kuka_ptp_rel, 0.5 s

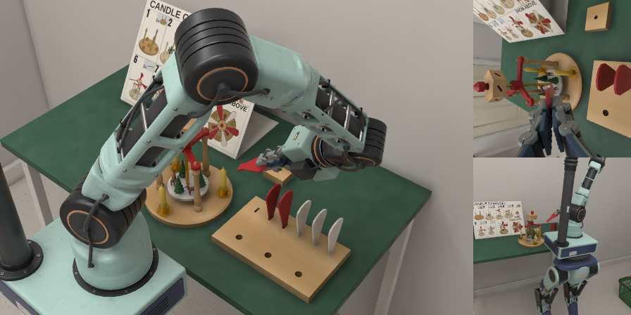R joints 70 28 35 117 29 69 -71, 380 -64 230, 9 75 -65, 36 -64 -68, 3. Torso joints 369. Base. Camera -363 -606 1061, 57 48 -67, 64 -77 0

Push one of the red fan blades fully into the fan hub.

PTP_REL {A1 1.93, A2 15.67, A3 0.84, A4 -5.50, A5 0.80, A6 9.49, A7 -9.87}
GRIP(0.0)
